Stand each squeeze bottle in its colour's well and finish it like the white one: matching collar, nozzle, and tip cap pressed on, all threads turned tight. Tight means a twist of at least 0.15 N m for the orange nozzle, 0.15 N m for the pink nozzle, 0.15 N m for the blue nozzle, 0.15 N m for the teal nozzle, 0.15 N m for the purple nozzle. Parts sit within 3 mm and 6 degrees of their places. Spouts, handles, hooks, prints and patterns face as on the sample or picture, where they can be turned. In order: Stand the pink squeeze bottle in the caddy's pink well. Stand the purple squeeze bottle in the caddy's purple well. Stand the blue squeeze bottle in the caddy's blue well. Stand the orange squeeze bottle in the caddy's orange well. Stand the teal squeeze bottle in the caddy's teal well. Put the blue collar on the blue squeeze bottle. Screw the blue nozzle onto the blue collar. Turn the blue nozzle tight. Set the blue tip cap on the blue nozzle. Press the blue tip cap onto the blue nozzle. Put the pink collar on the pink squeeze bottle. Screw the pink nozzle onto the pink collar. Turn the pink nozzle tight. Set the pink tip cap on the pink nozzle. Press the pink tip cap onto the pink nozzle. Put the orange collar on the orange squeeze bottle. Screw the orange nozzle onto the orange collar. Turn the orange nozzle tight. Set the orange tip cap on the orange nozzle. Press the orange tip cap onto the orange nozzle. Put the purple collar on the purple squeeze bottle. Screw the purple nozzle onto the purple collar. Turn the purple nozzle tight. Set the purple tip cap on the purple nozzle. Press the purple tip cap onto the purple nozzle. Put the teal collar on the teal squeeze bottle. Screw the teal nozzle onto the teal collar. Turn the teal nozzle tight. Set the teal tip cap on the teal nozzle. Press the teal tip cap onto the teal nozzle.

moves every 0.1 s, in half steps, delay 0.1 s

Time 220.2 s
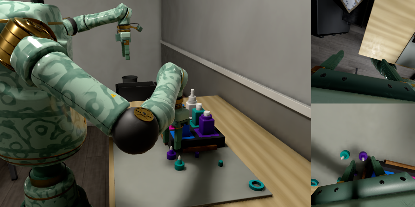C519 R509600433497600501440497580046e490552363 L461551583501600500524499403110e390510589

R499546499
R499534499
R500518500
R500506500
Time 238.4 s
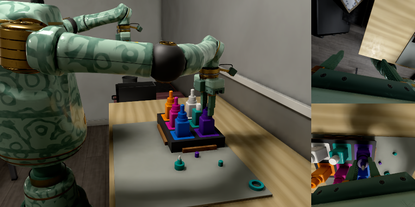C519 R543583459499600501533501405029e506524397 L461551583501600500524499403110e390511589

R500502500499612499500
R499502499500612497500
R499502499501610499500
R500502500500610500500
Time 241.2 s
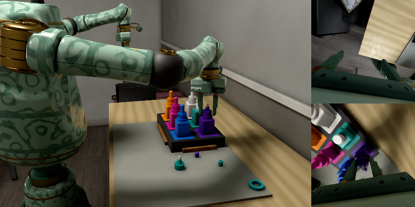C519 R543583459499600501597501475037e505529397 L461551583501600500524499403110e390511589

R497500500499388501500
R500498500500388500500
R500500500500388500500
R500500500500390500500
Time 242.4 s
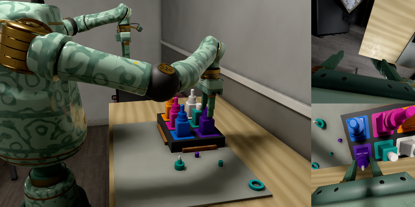C519 R542583459498600501477498597037e503537399 L461551583501600499524499403110e390511589

hold
hold
hold
R500500500499508499500
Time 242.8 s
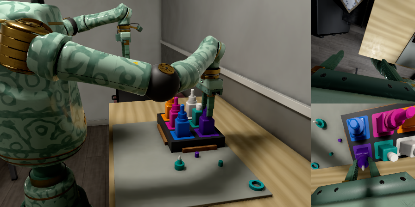C519 R542583459497600501477498597029e503537399 L461551583501600499524499403110e390511589

R500500500499548499500
R500500500501588499500
R500500500501606499500
R500500500500610500500
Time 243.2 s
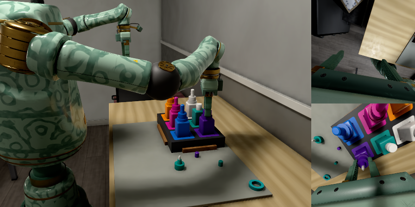C519 R542583459498600502520499598029e503536399 L461551583501600500524499403110e390511589

R500502500500612500500
R500502500500612497500
R501502499500612497500
R501502499500612500500
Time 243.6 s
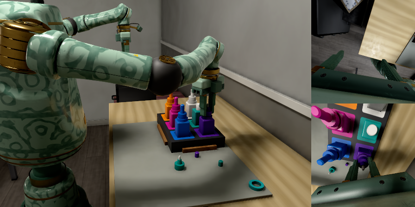C519 R542584459499600501586500551029e504533398 L461551583501600500524499403110e390511589

R501502499500612500500
R499502499499610499500
R499502499500612497500
R501502499501612499500
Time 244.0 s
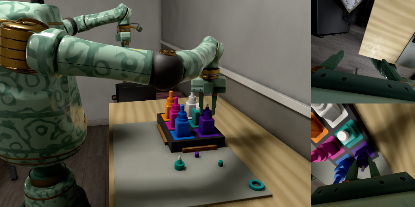C519 R542584459499600501596501471029e505529397 L461551583501600500524499403110e390511589

R501502499500612500500
R500502500500610500500
R499502499499610499500
R499502499500612497500
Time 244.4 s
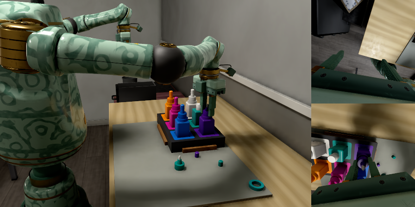C519 R543584459499600500543501410029e506525397 L461551583501600500524499403110e390511589

R499502499501612499500
R500502500500612500500
R500502500500612500500
R499502501500612500500
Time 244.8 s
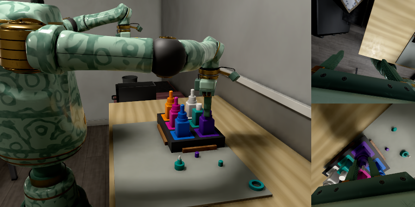C519 R543584459498600500462500408029e506521397 L461551583501600500524499403110e390511589

R499502501501610499500
R499500501501606499500
R500500500500568500500
R500500500500526500500
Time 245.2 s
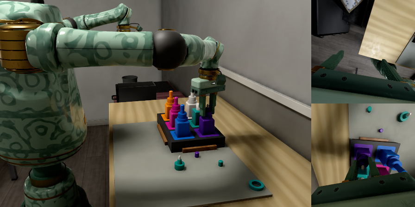C519 R542584459499600501409499459029e506517397 L461551583501600500524499403110e390511589

hold
hold
R500500500500504500512
hold
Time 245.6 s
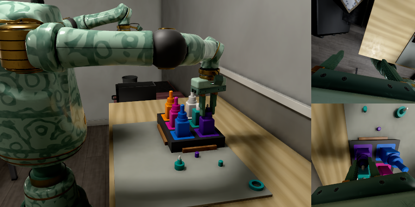C519 R543584459498600500407499463029e506517397 L461551583501600500524499403110e390511589

hold
hold
R499496499500494500500
R499480499500464500500
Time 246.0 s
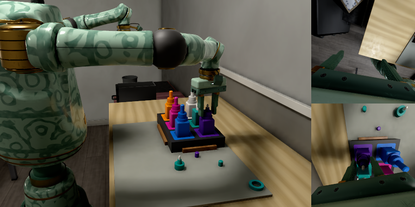C519 R543584459498600500407499464041e506517397 L461551583501600500524499403110e390511589

R499460499500434500500
R497440497500420500500
R495430491500416500500
R485442468500416500500
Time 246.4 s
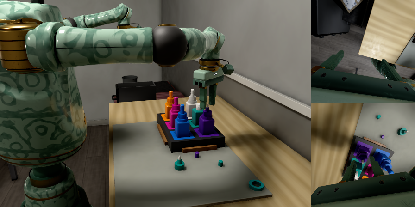C519 R542575459499600501434500425041e507515396 L461551583501600499524499403110e390511589

R475466445497416500489
R471502437497416500500
R471534437499416501500e491546433
R475556445499418501500
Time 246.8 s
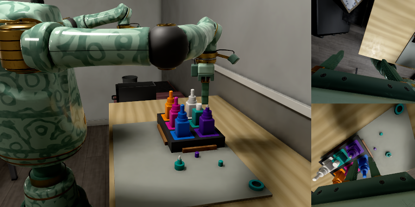C519 R537570448500600500492500400030e506514384 L461551582501600499524499403110e390511589

R479564452499416501500
R478568458499416501500
R480570459499416501500
R486570469499416501500
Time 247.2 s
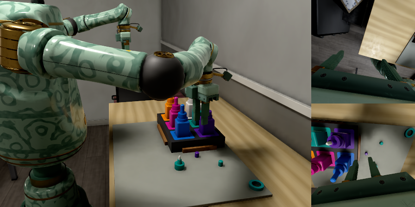C519 R532584438499600501552501415030e503527373 L461551583501600499524499403110e390511589

R491570481499416501500
R495562491500416500500
R496552496500418500500
R499536499500430500500
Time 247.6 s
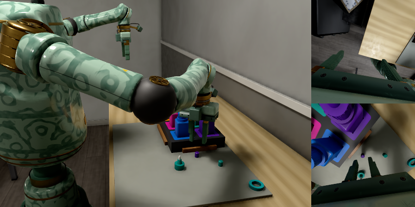C519 R531598434499600501592502462030e499538369 L461551583501600499524499403110e390511589

R499524499499446499500
R497512500500470500500
R499504501500490500500
R500500500
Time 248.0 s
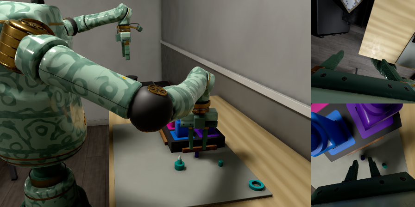C519 R530603434499600501600501493030e497543369 L461551583501600500524499403110e391511589

hold
R500502500
R499516499
R497530500
R497530500
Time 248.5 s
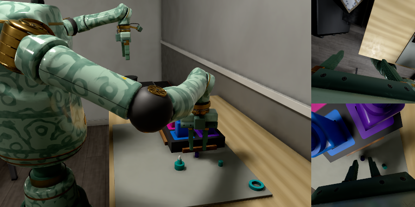C519 R531604434499600501600501494030e497544370 L461551583501600500524499403110e391511589

R500520500
R500512500
R499504499500500500470
R499500499
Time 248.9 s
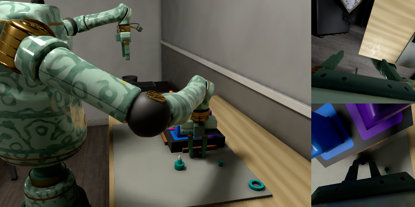C519 R530610434499600501600501494030e496546370 L461551583501600500524499403110e391511589

hold
hold
hold
hold
hold
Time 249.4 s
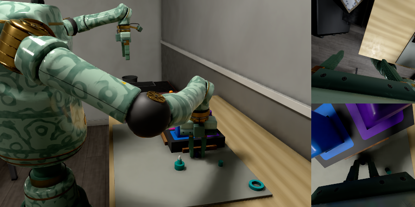C519 R530610434499600501600501494013e496546370 L461551583501600500524499403110e391511589

hold
R500494500500502500500
R500472500500510500500
R500446500500522500500
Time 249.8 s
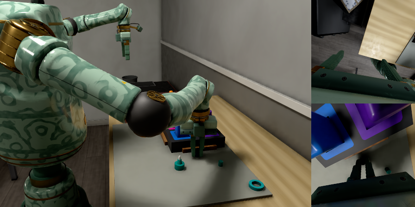C519 R530609434499600501600501492013e496546370 L461551583501600500524499403110e391511589

R500420506500540500500
R504404513500556500500
R511400525500562500500
R518404538501562501500
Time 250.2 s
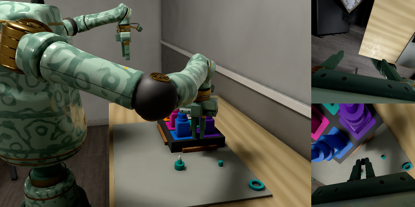C519 R531591436499600501592501460013e499537370 L461551583501600500524499403110e391511589

R523408549500562500500
R527414557500562500500
R530422564500562500500
R532432566501562499500e513450577
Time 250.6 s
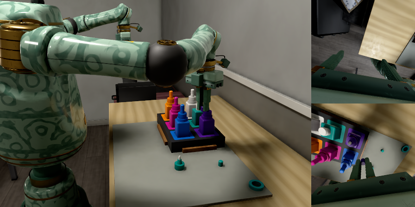C519 R537572447498600500564501423013e505522380 L461551583501600500524499403110e391511589

R528462561501562499500
R521494548501560499500
R513520526500550497500
R505528509500538497500
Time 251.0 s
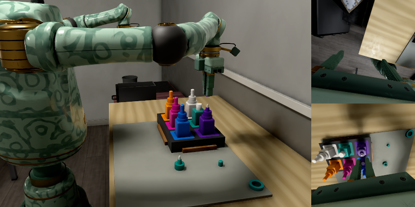C519 R542566459498600500524500403013e507514395 L461551583501600500524499403110e390511589

R500520500500522500500
hold
hold
R497510500503500500500
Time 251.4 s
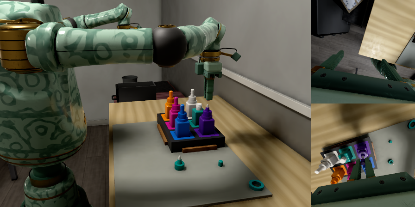C519 R543570459499600500511500401013e507515397 L461551583501600500524499403110e390511589

R496518498
R497518497
R500514500
R500516500
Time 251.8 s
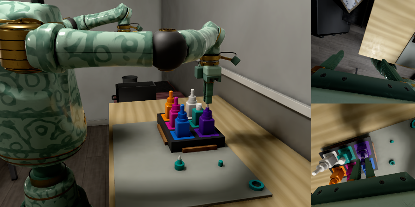C519 R542573459498600501510501401013e506517396 L461551583501600500524499403110e390511589

R499518501
R499512499
R499504499
hold
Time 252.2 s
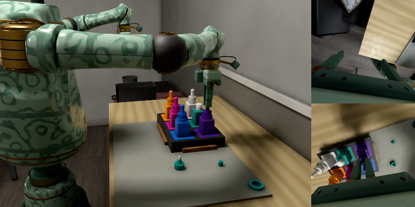C519 R542576459499600501510501401013e506519396 L461551583501600499524499403110e390511589

hold
R500500500500500500510
R500500500500500500507
hold
hold
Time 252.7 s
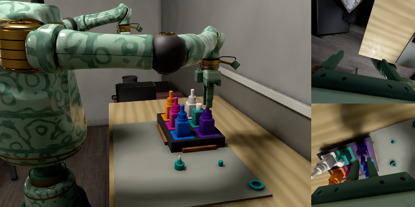C519 R542576459499600501510501401021e506519396 L461551583501600499524499403110e390511589

R499490499
R499476499
R499474499
R497484500
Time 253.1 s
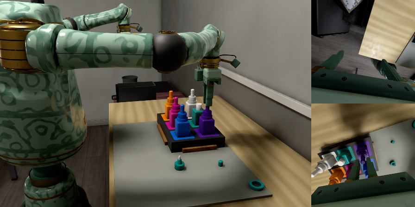C519 R542574459499600501510501401020e506518396 L461551583501600500524499403110e390511589

hold
hold
R500500500500500500486
hold
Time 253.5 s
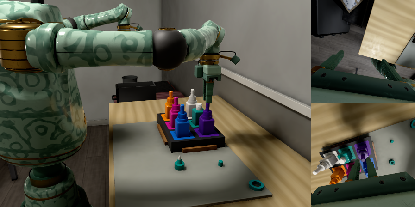C519 R542572459499600501510501401020e506517396 L461551583501600499524499403110e390511589

hold
hold
R500500500
R500510500
R499520499
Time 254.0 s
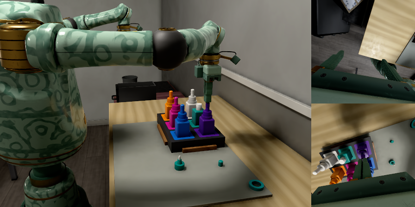C519 R542572459499600501510501401002e507517396 L461551583501600500524499403110e390511589

R499522499
R499528499
R500530497
R500526497
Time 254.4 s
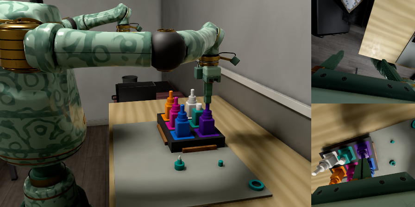C519 R542573459500600501510502401002e506518396 L461551582501600500524499403110e390510589

R499512499
R499496499500500503519
R499494499
R499492499
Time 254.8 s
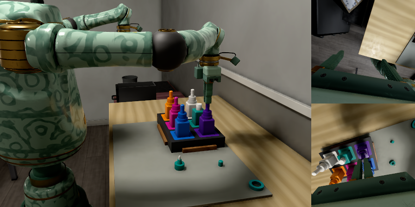C519 R542573459499600501511501401021e506517396 L461551583501600499524499403110e390511589

hold
R500500500
R500512500
R500522500
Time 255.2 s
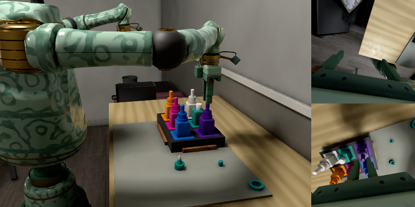C519 R542572459498600501510502401021e506517396 L461551583501600500524499403110e390511589

R499518499
R499508499
hold
hold
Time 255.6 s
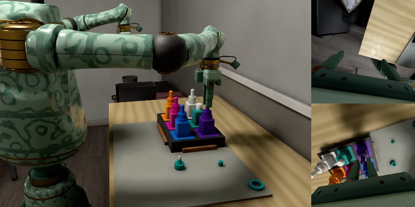C519 R542576459498600501510502401021e506519396 L461551583501600500524499403110e390511589

R500500500500500500479
hold
hold
hold
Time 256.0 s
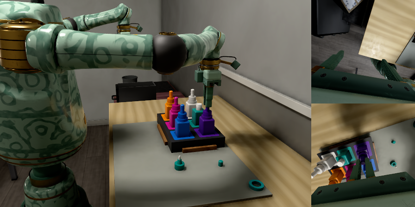C519 R542576459498600501510502401013e506519396 L461551583501600500524499403110e390511589

R499498499
R499490499
R499482499
hold
R497492500
hold
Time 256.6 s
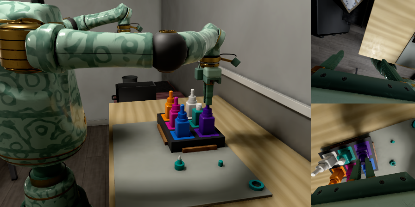C519 R542574459498600501511502401013e506518395 L461551583501600500524499403110e390511589

hold
R500506500
R500514500
R500512500
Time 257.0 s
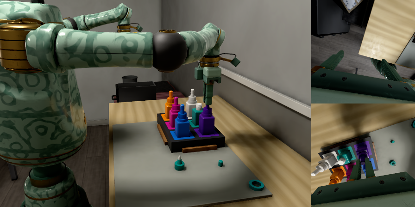C519 R542574459498600501510502401013e506518396 L461551583501600500524499403110e390511589

R499506499499500499512
hold
R499500499500500500500
R500500500
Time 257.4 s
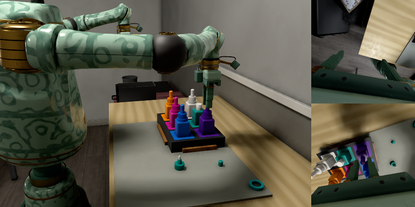C519 R542576459499600501511501401025e506519396 L461551583501600500524499403110e390511589

R500496497500498500500
R502478487500484500500
R507460472500470500529
R519472437500466500500
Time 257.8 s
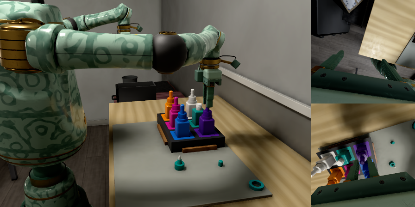C519 R543574458499600501515501401025e506518395 L461551583501600499524499403110e390511589

R528498408500464500500
R531528397500464500500
R531548400499464501500
R531556405497464500500
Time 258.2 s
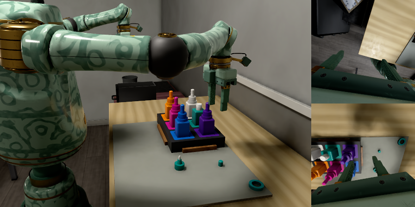C519 R548573441499600501541502409054e505520382 L461551582501600499524499403110e390511589

R531558408499464499500
R529558407499464499500
R528556405499464499500
R528556408500464500500
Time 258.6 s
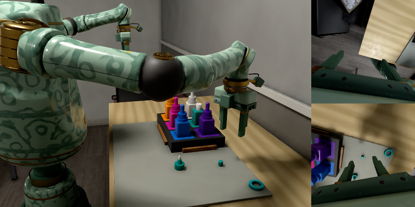C519 R555586421499600501564501423054e502528372 L461551583501600499524499403110e390511589

R529556410500464500500
R526552418499464499500
R521544428499464499500
R514536453499468499500
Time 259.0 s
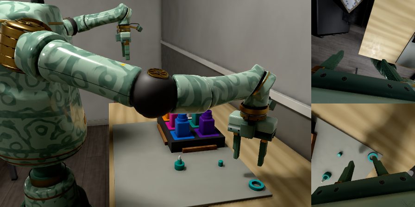C519 R561598402499600501582501443054e499535366 L461551583501600499524499403110e390511589

R507528475499476499500
R503516492500486500500
hold
hold
